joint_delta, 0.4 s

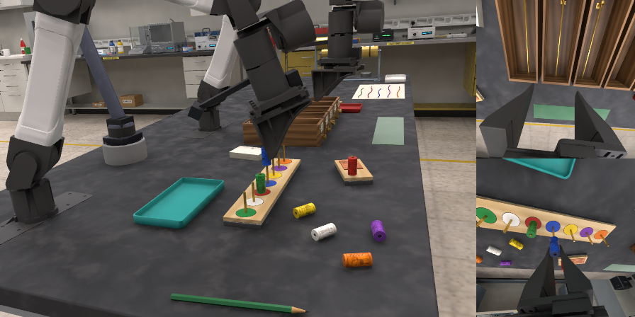R joints 31 22 88 50 90 0, 410 -86 75, 28 18 -94, -53 85 0, 15. L joints 1 26 76 80 90 0, 398 294 108, -2 0 -100, 2 100 0, 75. Camera 672 -710 287, -44 84 -31, 90 44 -7

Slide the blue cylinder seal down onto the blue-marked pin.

R500515500498501500490
